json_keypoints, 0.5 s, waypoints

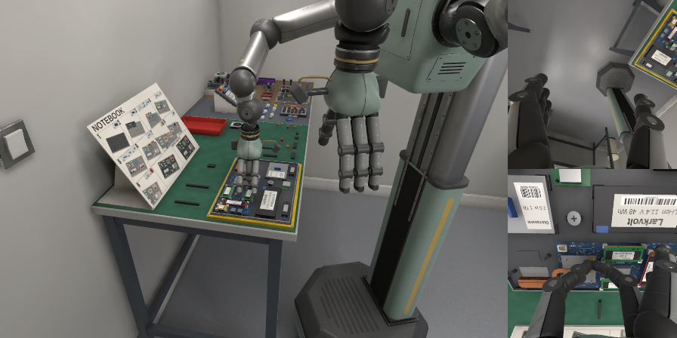R 479 -77 49, 0 0 -100, 27 96 0, 0, tips 0 -8 145, 23 93 137, 0 5 145, -23 91 138. L 396 362 359, 0 0 -100, 1 -100 0, 126, tips 0 76 145, 23 -74 147, 0 -74 147, -23 -74 147. Base. Camera 615 798 620, -14 -84 -52, -99 17 0
{"right": {"points": [479.2, -76.7, 169.0, 476.8, -86.2, 48.9, 482.1, -66.9, 49.0], "thumb": [0.0, -8.4, 145.0], "index": [23.0, 93.2, 136.9], "middle": [0.0, 4.8, 144.6], "ring": [-23.0, 90.6, 138.1]}, "left": {"points": [395.8, 361.9, 479.4, 396.4, 289.2, 359.1, 395.2, 435.3, 359.6], "thumb": [0.0, 75.7, 144.9], "index": [23.0, -74.0, 146.6], "middle": [0.0, -74.0, 146.6], "ring": [-23.0, -74.0, 146.6]}, "base": [0.0, 0.0, 0.000]}

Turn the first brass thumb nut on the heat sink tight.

{"right": {"points": [480.3, -78.0, 160.3, 472.0, -84.9, 40.4, 487.4, -72.2, 40.2], "thumb": [0.0, -6.1, 143.0], "index": [23.0, 93.1, 137.0], "middle": [0.0, 1.3, 144.8], "ring": [-23.0, 92.0, 137.2]}, "left": {"points": [396.9, 361.3, 479.1, 396.7, 288.4, 359.0, 396.7, 434.5, 359.2]}, "base": [0.5, -0.4, 0.000]}
